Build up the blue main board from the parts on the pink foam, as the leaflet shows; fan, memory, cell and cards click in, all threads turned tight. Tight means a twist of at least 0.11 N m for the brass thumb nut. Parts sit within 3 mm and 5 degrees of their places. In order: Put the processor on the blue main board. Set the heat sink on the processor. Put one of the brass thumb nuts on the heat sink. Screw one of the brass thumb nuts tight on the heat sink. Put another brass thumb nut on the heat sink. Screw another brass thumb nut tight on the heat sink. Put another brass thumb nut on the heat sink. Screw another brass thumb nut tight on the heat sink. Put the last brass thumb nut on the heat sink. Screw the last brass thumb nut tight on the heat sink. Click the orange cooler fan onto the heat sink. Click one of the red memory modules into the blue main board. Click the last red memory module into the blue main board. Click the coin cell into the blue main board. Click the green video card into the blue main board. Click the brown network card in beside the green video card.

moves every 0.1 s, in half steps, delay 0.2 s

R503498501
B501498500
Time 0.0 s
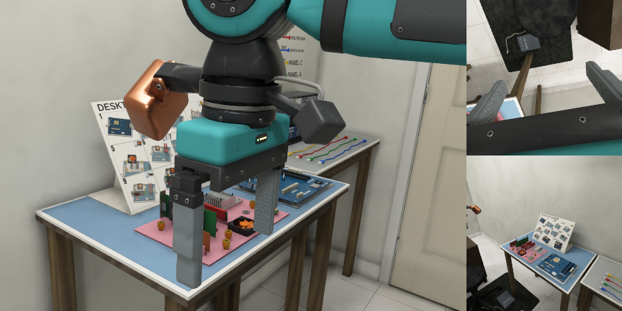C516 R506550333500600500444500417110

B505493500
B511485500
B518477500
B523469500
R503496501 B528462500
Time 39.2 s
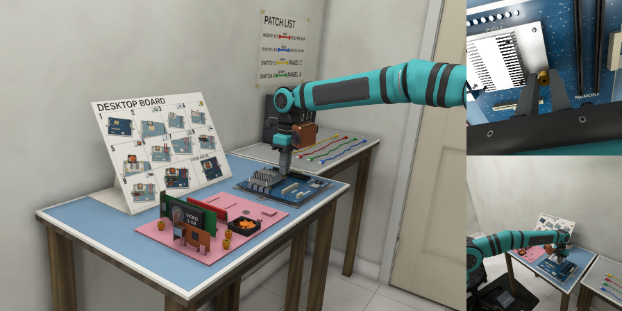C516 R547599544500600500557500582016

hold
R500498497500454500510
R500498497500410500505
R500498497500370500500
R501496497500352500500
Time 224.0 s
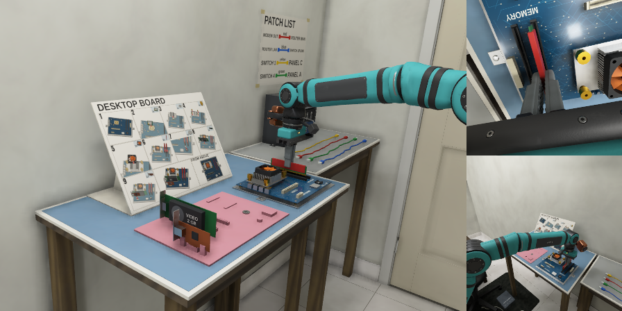C516 R552597557500600500442500419005

R499496496
R498496494
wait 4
R500500497
R500504497
R500508497
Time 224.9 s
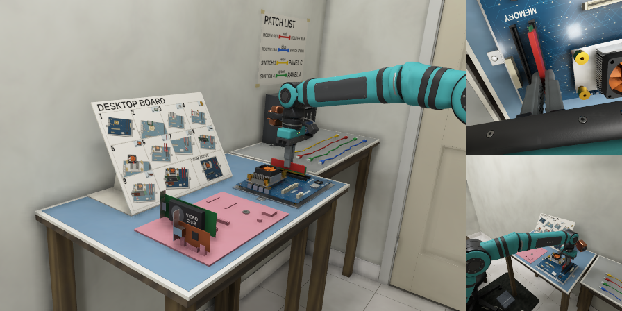C516 R552597556500600500442500419005

R502512499
R502512499
R502512499
R499514498
R499518498
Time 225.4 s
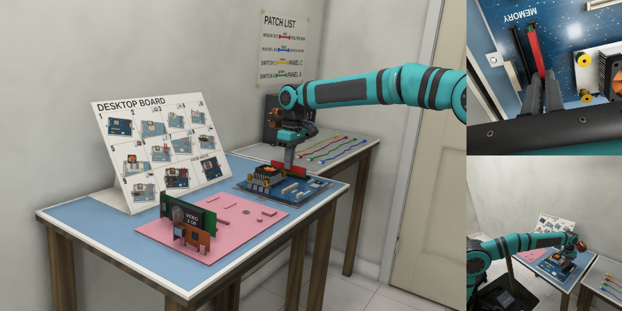C516 R552599556500600500442500419005

R499522498
R499526498
R499528498
R499532498
R499532498
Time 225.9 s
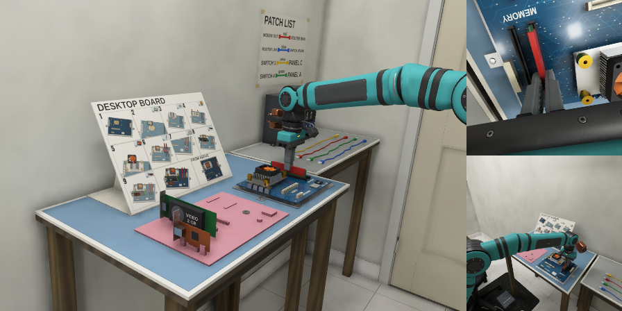C516 R552599556500600500442500419005

R499498498
hold
hold
hold
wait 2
R499494498
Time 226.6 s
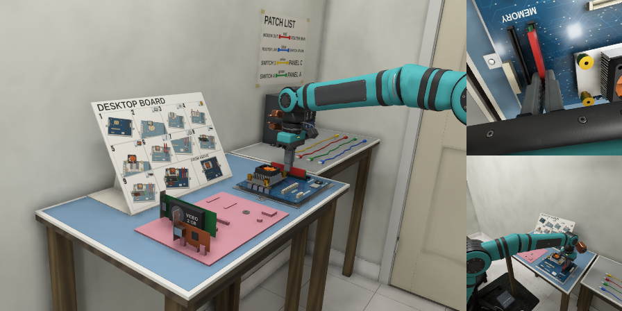C516 R552600556500600500442500419005

R499492498
hold
hold
R500496497
hold
hold
hold
R500496497500500500510
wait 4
R501482497
R498464497
R491440487
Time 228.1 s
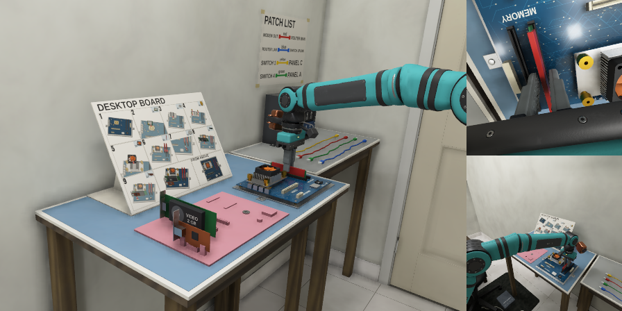C516 R552600556500600500442500419015

R479422473
R455430438
R429448401
R407472370
R395488354
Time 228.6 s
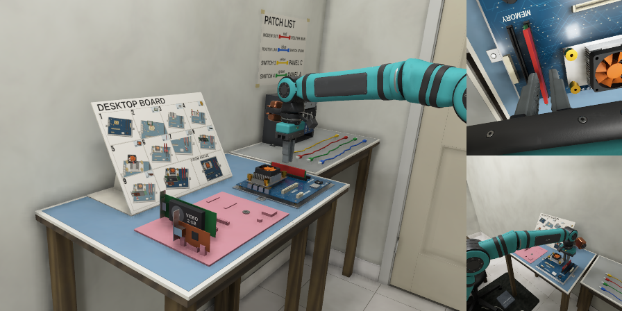C516 R549591553500600500442500419015

R391496347
R390498345
R389498345
R390498345
R389500346
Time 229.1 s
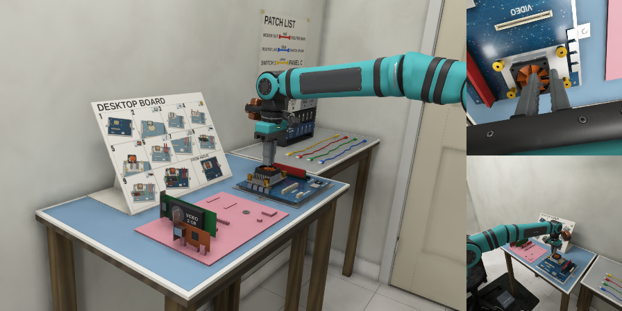C516 R528588525500600500442500419015

R388500344
R388498344
R389498345
R392500346
R394500350
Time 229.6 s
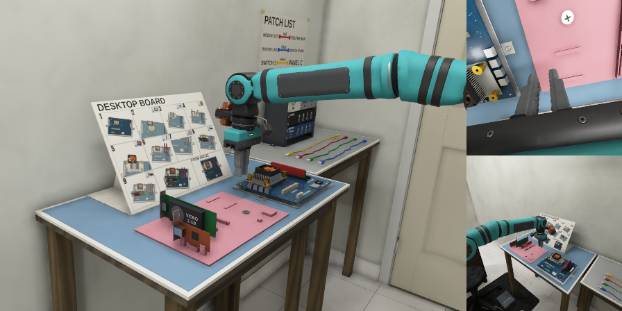C516 R507588496500600500442500419015

R403500363
R417498382
R438498409
R457498437
R474498462
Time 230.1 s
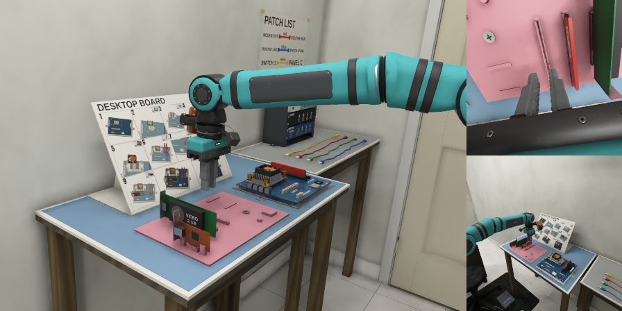C516 R490588472500600500442501419015

hold
hold
hold
hold
hold
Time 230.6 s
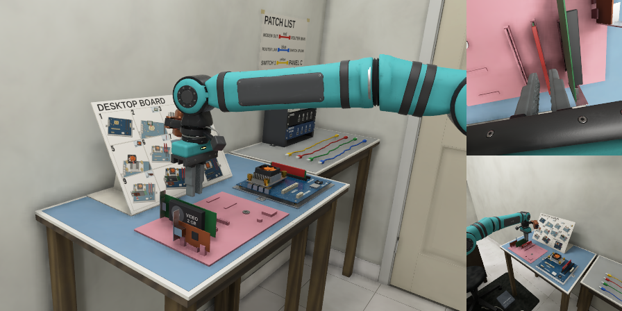C516 R484589464500600500442500419015

hold
R504496502
R505496504
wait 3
R503498501500498500505
R503510501
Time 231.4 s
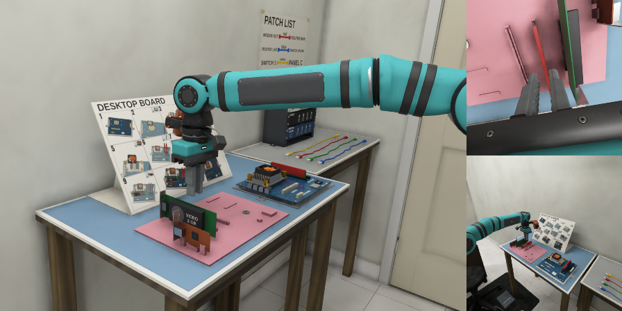C516 R484589464500600500442500419015

R503522501
R503542501
R503554501
R503556501
R503552501
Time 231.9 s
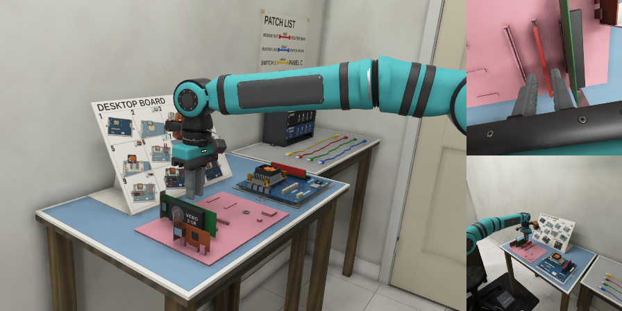C516 R484591464500600500443500418020

R503542501
R503530501
R503518501
hold
hold
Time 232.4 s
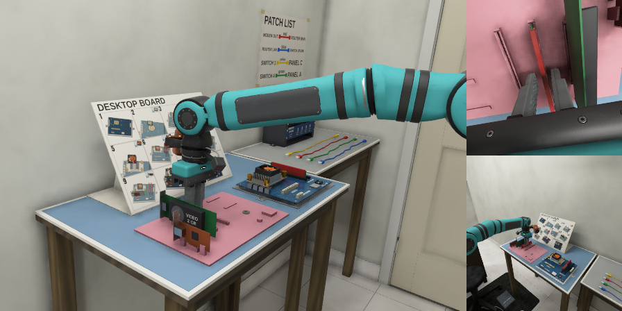C516 R484601464500600500443500418020

hold
hold
R503498501500500500480
hold
hold
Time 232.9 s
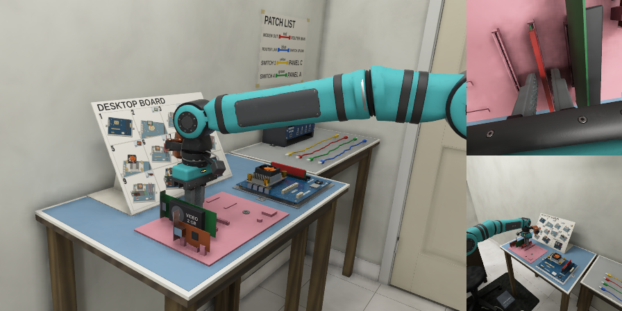C516 R484603464500600500443500418008

hold
R502488499
R502474499501500502500
R508452509
R520426523
R542418554
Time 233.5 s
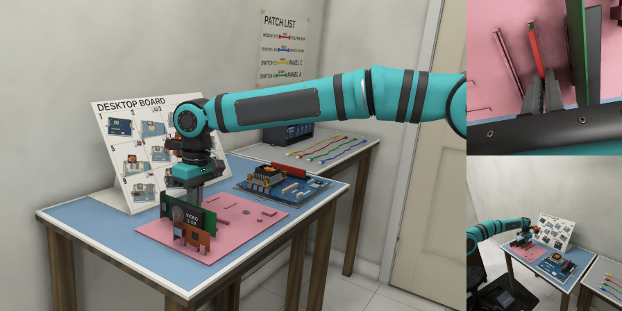C516 R484600464500600500442500418005

R567424589
R589442618
R604464639
R611478647
R612484651
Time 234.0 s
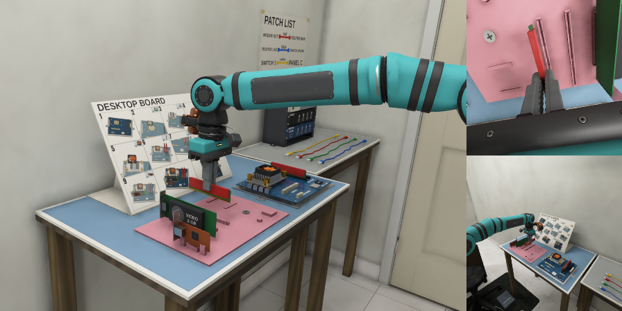C516 R494589478500600500442500418005

R613486653
R615488654
R616488653
R616488653
R615488651
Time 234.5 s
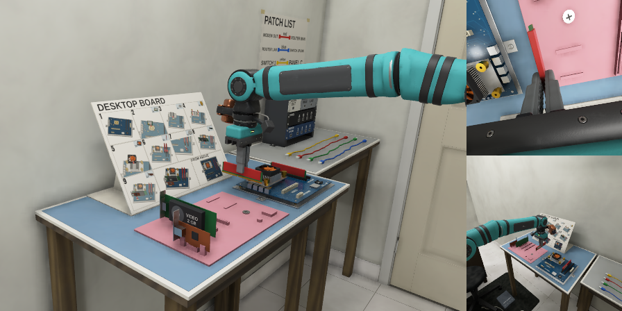C516 R514586506499600500442499418005

R614488652
R613488650
R613488650
R612498649
R610510648502502499500
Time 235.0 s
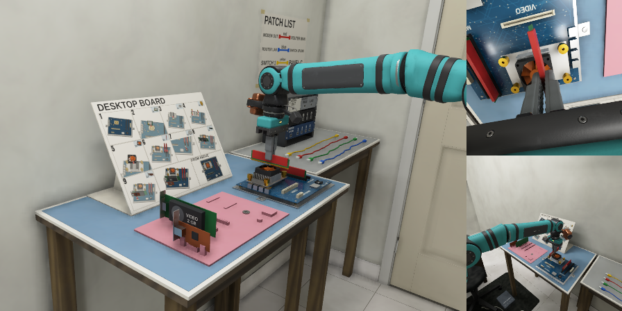C516 R536584535499600500442499418005

R596532628
R573556596
R547566560
R524562530
R511546512
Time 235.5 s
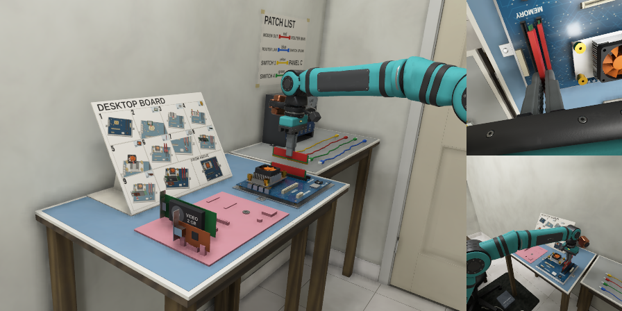C516 R554589559500600500442499419005

hold
hold
hold
hold
hold
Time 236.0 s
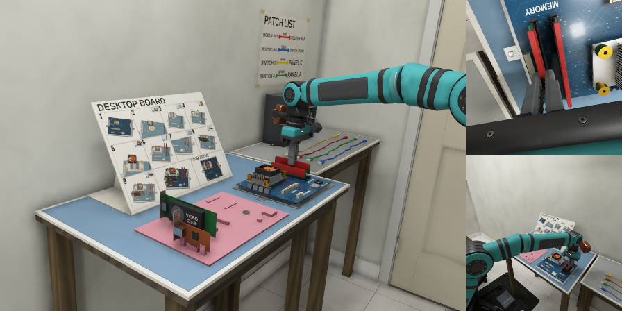C516 R556597562500600500442500419005

hold
hold
R499496496
R498496494
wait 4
R500498497
R500500497
R500502497
R502504499500498500500
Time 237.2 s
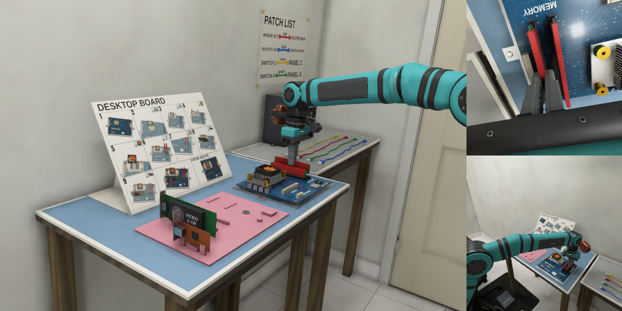C516 R555597562500600500442500419005

R502506499
R502508499
R500510497
R500512497
R499514498
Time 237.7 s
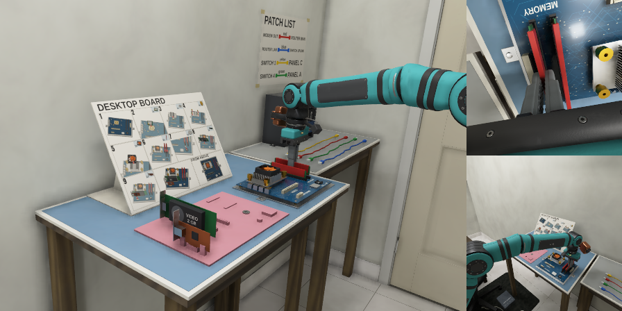C516 R555598562500600500442500418005

R499516498
R499520498
R499524498
R499528498
R499530498
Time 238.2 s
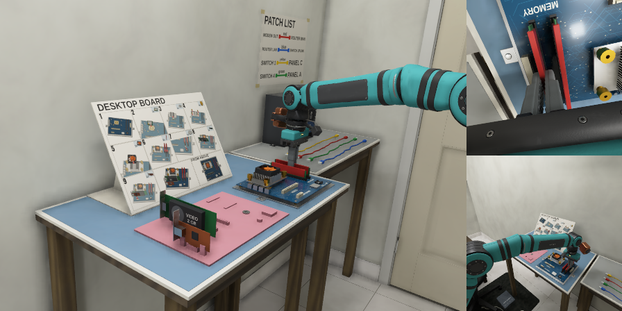C516 R555599562500600500442500418005

R499534498
R499534498
R499498498
hold
hold
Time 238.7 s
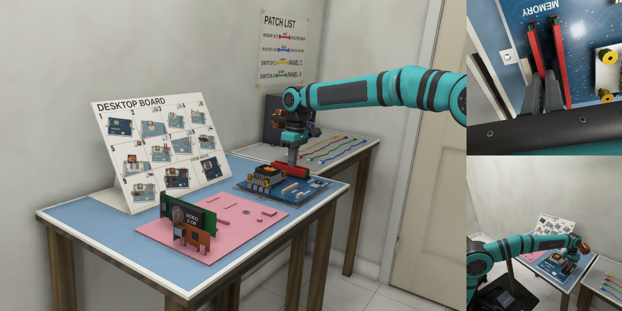C516 R555600562500600501442500418005

hold
hold
hold
R499494498
R499492498
hold
hold
R500496497
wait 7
R500496497500500500510
hold
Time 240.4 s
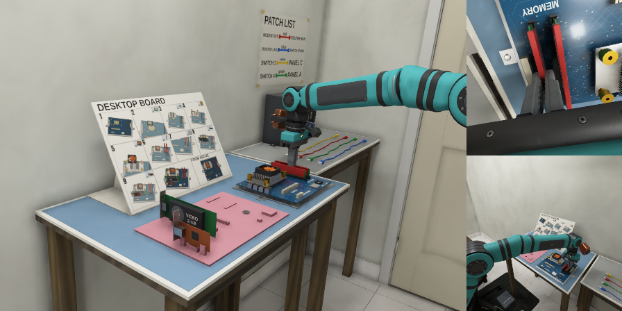C516 R555600562500600500442500418005

hold
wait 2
R500488497
R500472497
R495450489
R487428475500502500500
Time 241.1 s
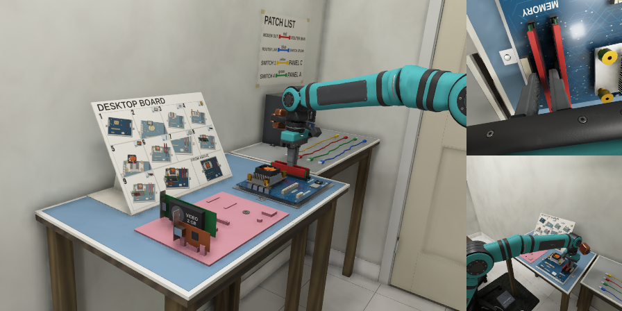C516 R555600562500600500442500418015

R471426444500506500500
R456436406500510500500
R442460377500512500500
R432482356500514500500
R429496350500514500500
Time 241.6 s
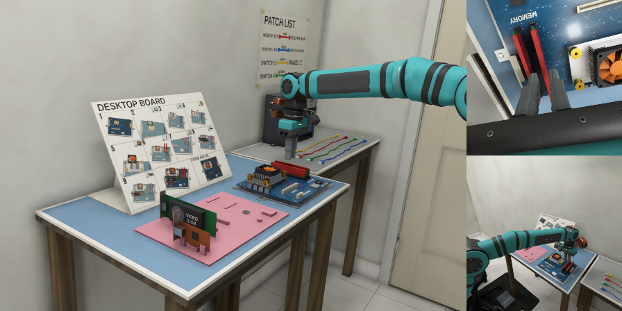C516 R550588551500600500439500421015

R427506346500514500500
R426508346500514500500
R426508345500514500500
R425510347499514501500
R426510345499514501500
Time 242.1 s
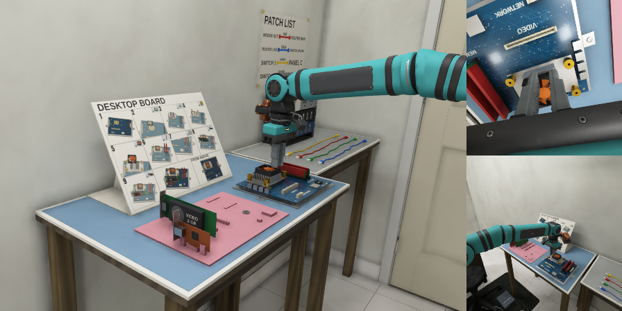C516 R538589526500600500433501426015

R428512347499514501500
R428512349499514501500
R434516361500514500500
R442520380500512500500
R459524411
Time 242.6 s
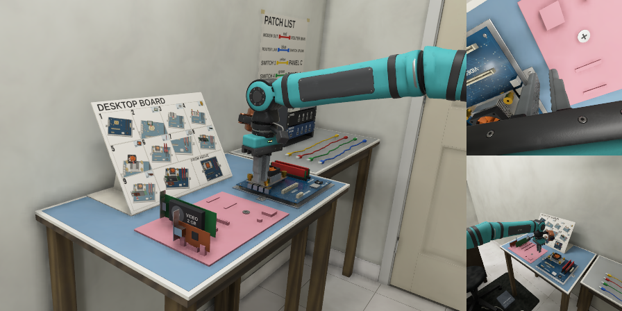C516 R522592495500600500426500433015

R472526440
R487520466499502502500
hold
hold
hold
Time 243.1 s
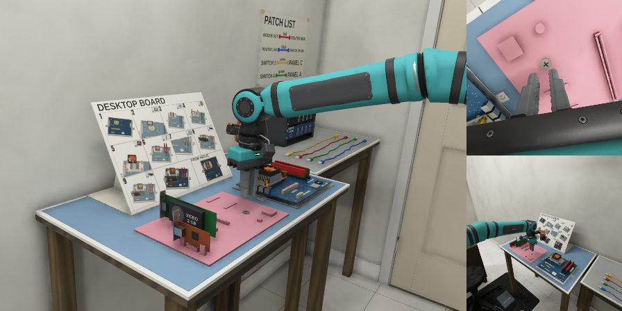C516 R516596483500600500423501436015

hold
hold
hold
R502498501
R503498503
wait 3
R501498498500500500515
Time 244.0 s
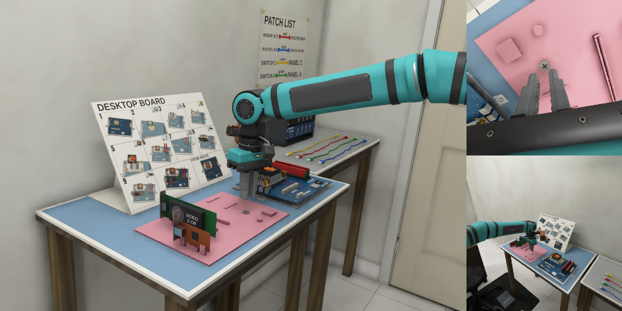C516 R516597483500600500423500436015

R501506498
R501516498
R500530500
R500540500
R500544500
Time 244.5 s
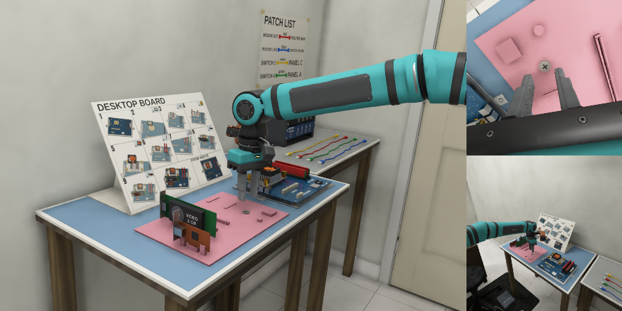C516 R516597483500600500423500436030

R501542498
R501532498
R501522498
hold
hold
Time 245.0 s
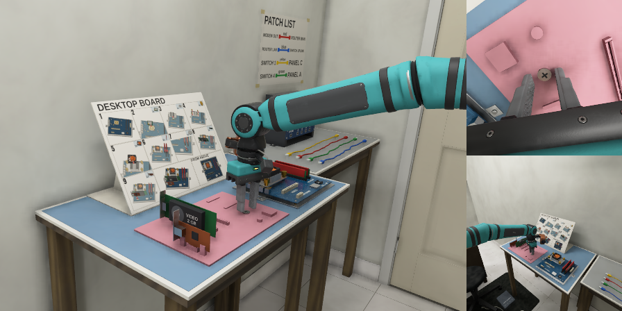C516 R516606483500600500423500436030

R503500500
hold
hold
R503498500500502500497
hold
R501498498500500500497
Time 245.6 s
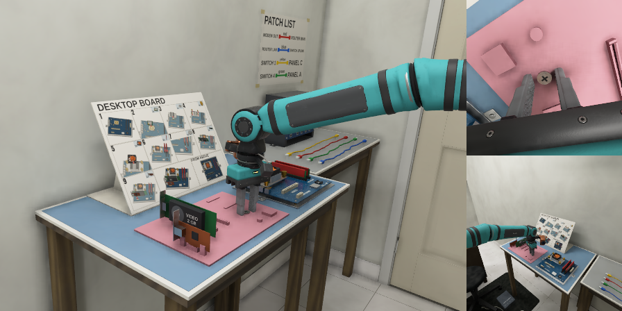C516 R516607483500600500423500436029

hold
R500496500500500500497
hold
R502496501500500500497
R503498500
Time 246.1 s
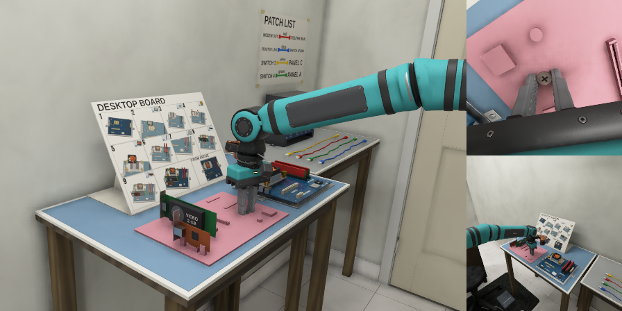C516 R516607483500600500423500436021

R503498500500500500497
hold
R503490500
R504476501
R515460513500504500500
R534444531500508500500
